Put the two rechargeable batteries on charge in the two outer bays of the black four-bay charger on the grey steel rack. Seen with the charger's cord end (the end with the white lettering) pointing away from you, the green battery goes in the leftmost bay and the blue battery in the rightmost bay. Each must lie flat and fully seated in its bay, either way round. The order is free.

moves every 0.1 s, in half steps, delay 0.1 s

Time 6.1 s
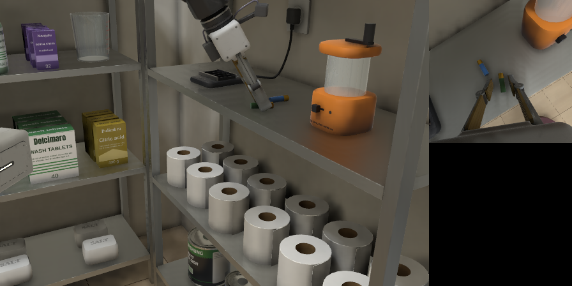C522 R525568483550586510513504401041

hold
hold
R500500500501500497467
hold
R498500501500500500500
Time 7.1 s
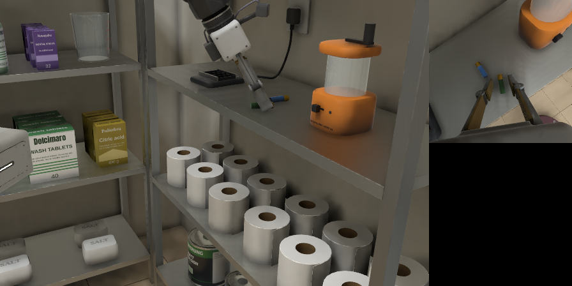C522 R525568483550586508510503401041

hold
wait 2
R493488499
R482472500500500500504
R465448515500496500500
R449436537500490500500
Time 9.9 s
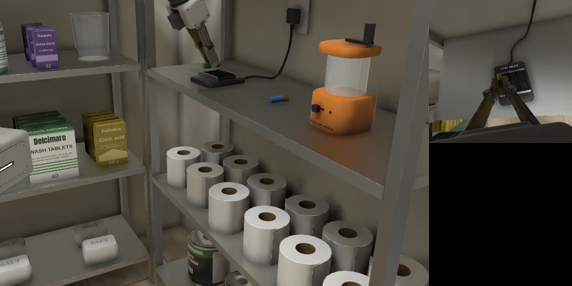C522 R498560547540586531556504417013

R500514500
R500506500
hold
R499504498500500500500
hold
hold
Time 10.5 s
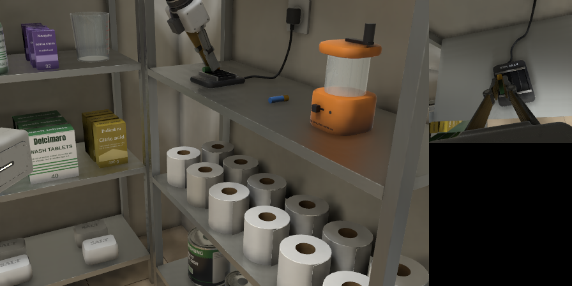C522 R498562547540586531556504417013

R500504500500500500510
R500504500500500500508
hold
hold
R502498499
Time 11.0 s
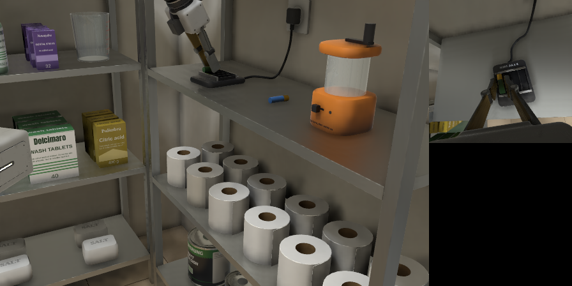C522 R498562547540586531556504417021

R503488501
R506478504
R504478504
R504486503
hold
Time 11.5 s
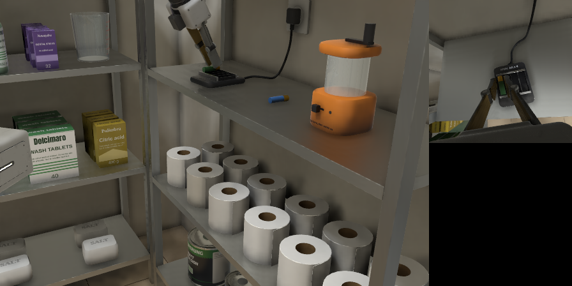C522 R499559548540586531556504417022

hold
hold
R500500500500500500479
hold
hold
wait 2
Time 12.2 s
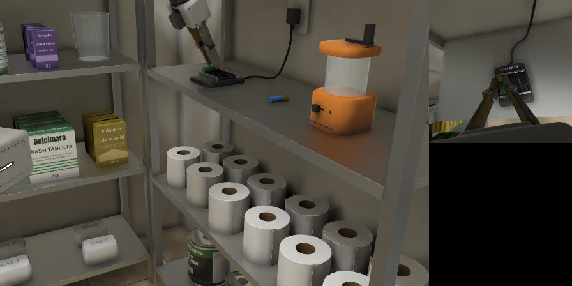C522 R499559548540586531556504417006

hold
R500504500
R500510500
R500518500
R499524498
R499530498
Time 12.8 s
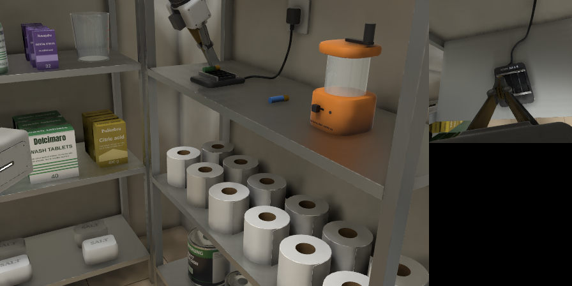C522 R499560548540586531556504417000

R500532500
R500532500
hold
hold
hold
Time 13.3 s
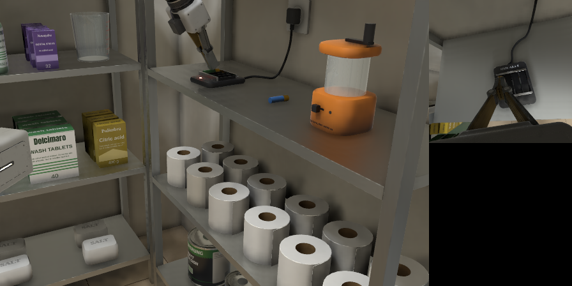C522 R499562548541585532556504417000

R499508498
R499492494496500502531
R492468479
R488448459498502501534
R510450430499502498500
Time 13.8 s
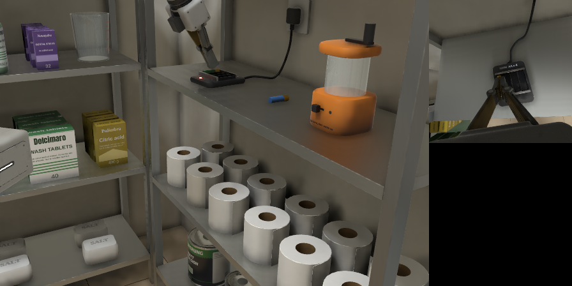C522 R498559546540586531556503417007

R539474404498504496500
R565496389496504497500
R573504387496506497500
R576506388496506497500
R576506388496506497500
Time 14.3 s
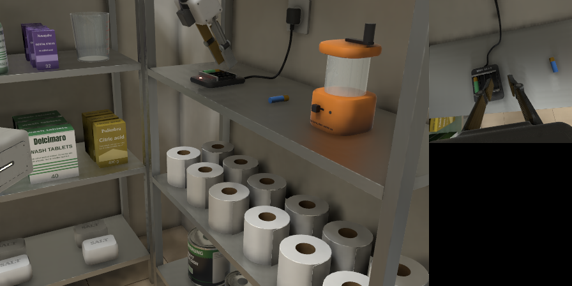C522 R508555525543586529554501416040

R575506386496506496500
R576506388
R571506392497504495500
R567504401498504496500
R551504423496504497500
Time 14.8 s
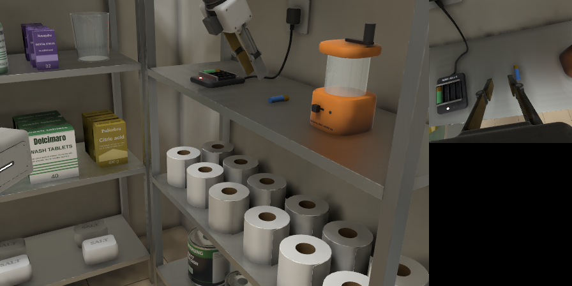C522 R524556501546585526551498414040

R537502445497504499500
R520502472
hold
hold
hold
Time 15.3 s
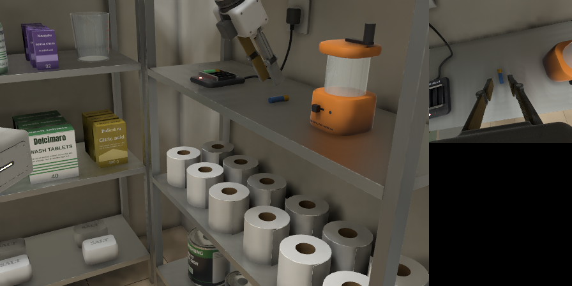C522 R530557492547585524549497413040

hold
R506512504
R513526509
R525544514
R530552516
R528552515
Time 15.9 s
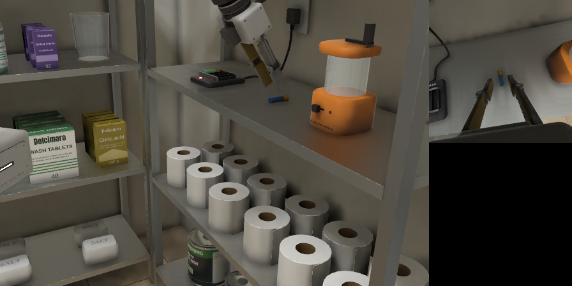C522 R533561494547585523549497413040

R522540512
R513524507
hold
hold
hold
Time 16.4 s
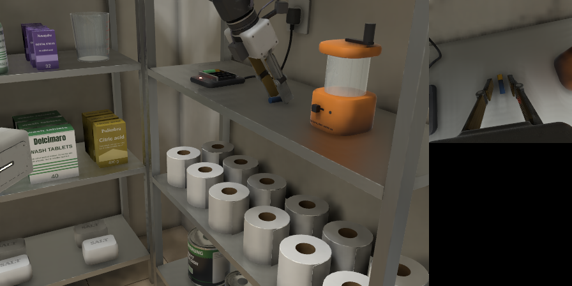C522 R536568496547585524549497413040

R500500500500500500469
hold
hold
hold
hold
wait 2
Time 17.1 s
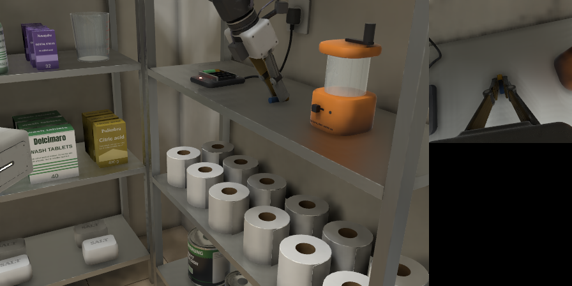C522 R536568496547585524549497413013

hold
R500498500500500500495
R494490496
R487476496
R468454498
R454440510
R438446540501498502500
R433464572504496503500
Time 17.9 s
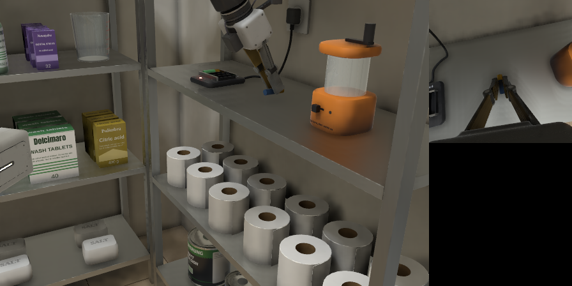C522 R532562496548585524549497413013

R433484599504494503500
R434494609504492503500
R436500613505492502500
R438502612506494504500
R441502606506494504500
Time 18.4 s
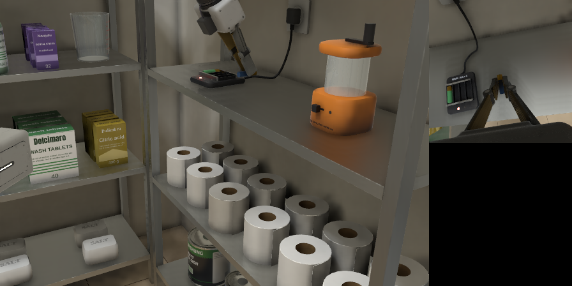C522 R518557515545585527553499415013

R448502596
R458506573504496503500
R472506550503496501500
R486506525
hold
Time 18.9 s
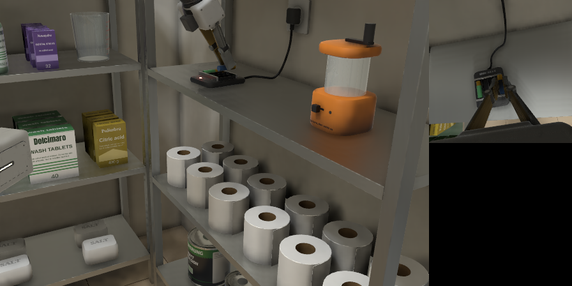C522 R507558533543585531555503417013

R499500503
hold
hold
R502508499500498500500
R501516497
R501524497
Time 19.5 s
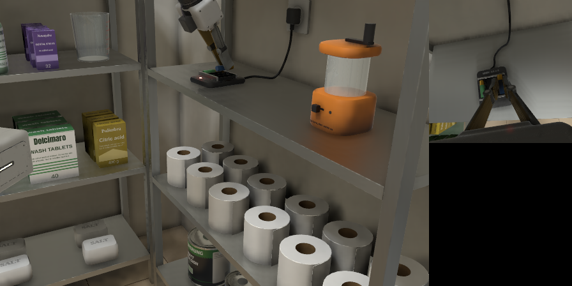C522 R507559535542585532556503418013

R499522498
hold
hold
R500506500500498500500
hold
hold
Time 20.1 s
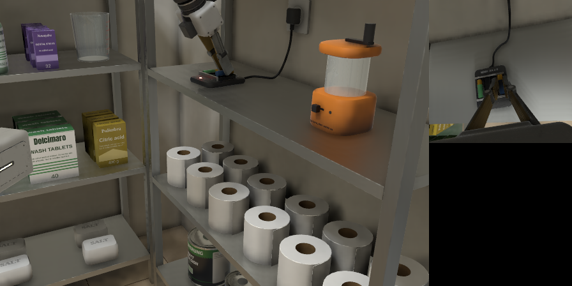C522 R507562535542585533557503418013

hold
R500500500500500500500
hold
hold
hold
R500500500500500500510
R500500500500500500508
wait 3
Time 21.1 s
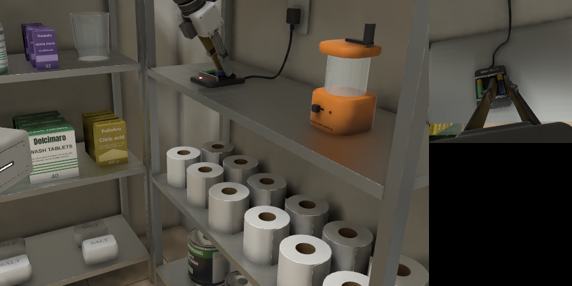C522 R507562535542585533557503418022

R501492502
R504484503
R504480504
hold
hold
hold
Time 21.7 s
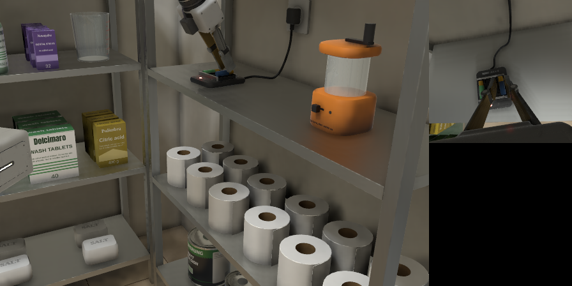C522 R507559535542585533557503418022

R500500500500500500479
hold
hold
hold
hold
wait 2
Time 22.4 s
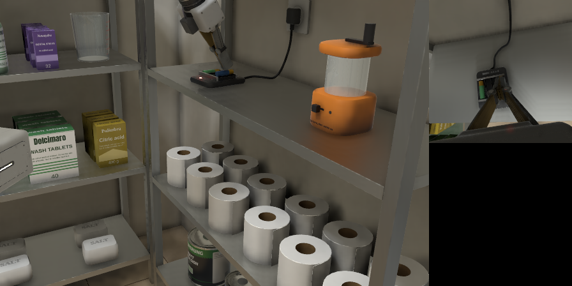C522 R507559535542585533557503418000

R500506500
R500512500
R500520500
R499526498
R500530500
R500530500
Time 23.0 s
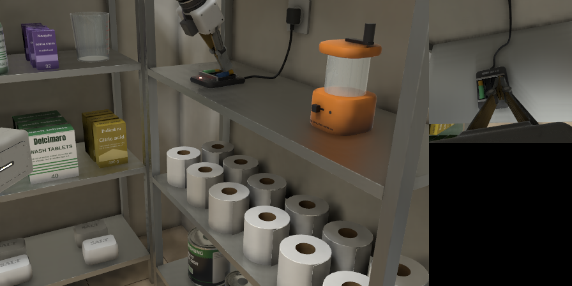C522 R507561535542584533557504418000

R499532498
hold
hold
R499512498
R498498496497500504530
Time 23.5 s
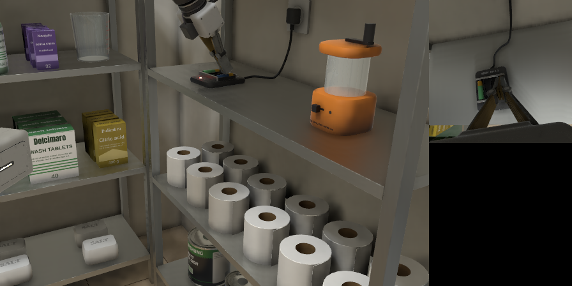C522 R507562535543584534558504418000

R487476488
R473452478496500506534
R448440459496500511500
R427446445493500517500
R418460436493498521500
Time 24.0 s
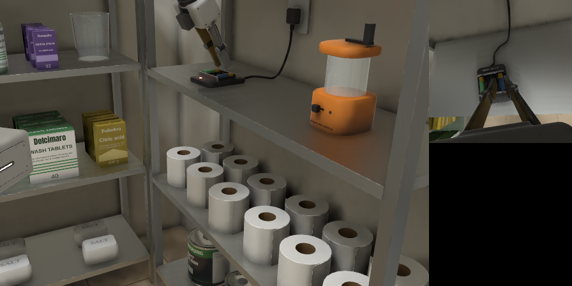C522 R503556532540586532557504418035

R423468440492498520500
R441476454493498517500
R457484468495498512500
R478492484
R489498492
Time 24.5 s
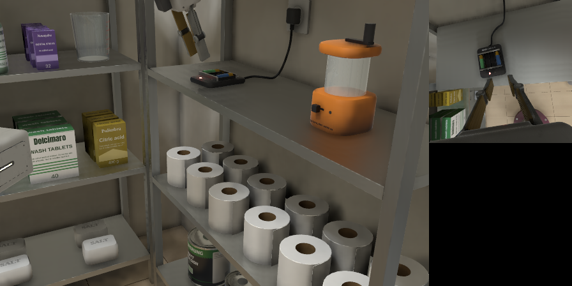C522 R489549521529591529558507419040

hold
hold
hold
hold
hold
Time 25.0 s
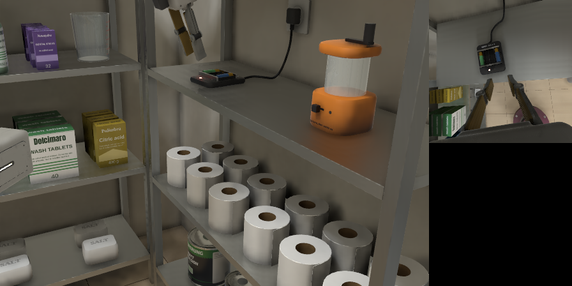C522 R487548520527592528558508419040

hold
hold
hold
hold
hold
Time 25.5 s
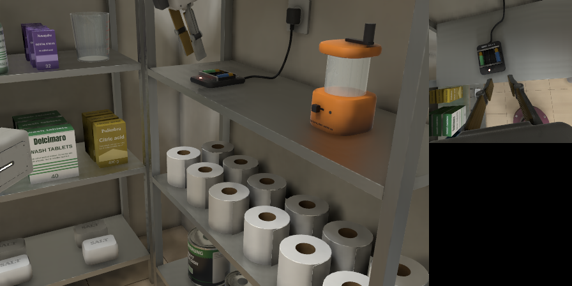C522 R487548520527592528558508419040

done
